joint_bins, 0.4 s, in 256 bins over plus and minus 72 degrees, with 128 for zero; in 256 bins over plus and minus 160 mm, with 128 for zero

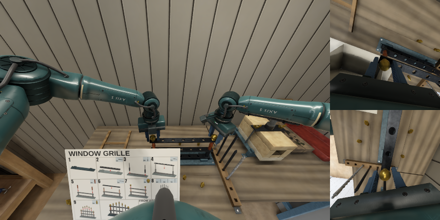R joints 92 51 -102 102 -91 80 -61, 460 -240 193, 0 0 -100, 93 38 0, 37. L joints 106 17 -121 93 -75 64 78, 459 56 193, 0 1 -100, 16 -99 -1, 37. Torso joints 499. Base. Camera 116 0 621, 80 0 -60, 0 -100 0

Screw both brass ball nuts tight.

127 128 129 128 128 128 154 39 126 129 130 128 126 130 103 38 128 128 128 128
